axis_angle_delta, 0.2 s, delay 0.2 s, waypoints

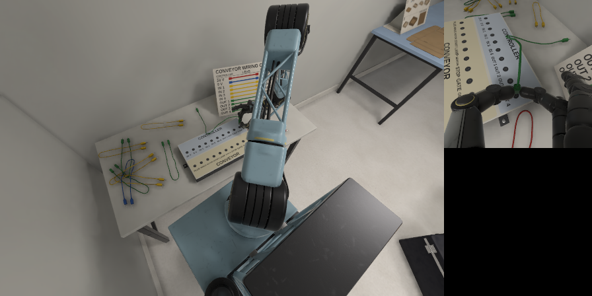R 521 -370 90, 37 64 -68, 86 -51 -1, 7, tips 0 -18 157, 30 94 176, 0 12 160, -30 94 177. Base. Head -37 58. Camera -5 161 969, 43 -32 -85, -60 -80 0

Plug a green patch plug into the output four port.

position: -0.3 -0.3 -1.0; rotation: -0.77 0.51 -0.38 0.2; gripper: 0.0; thumb: 0.0 0.5 -0.3; index: 0.0 0.0 0.0; middle: 0.0 -0.9 -0.5; ring: 0.0 -0.1 0.0
base: 0.0 0.0 0.0
